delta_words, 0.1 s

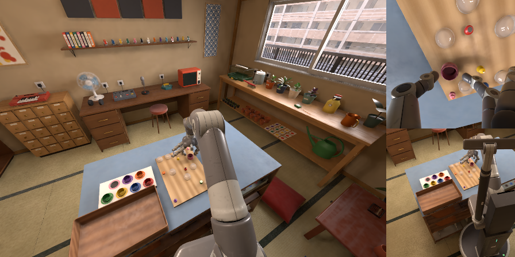R -23 783 711, -3 100 0, -100 -3 -8, 54, tips 0 -40 176, 30 125 157, 0 38 178, -30 125 157. Base. Camera 854, 0 61 79, 100 0 0

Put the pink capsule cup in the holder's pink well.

R right 1 down 16 tipaway 0 open 1t500500500i500499501m500499500r500500500 B500500500
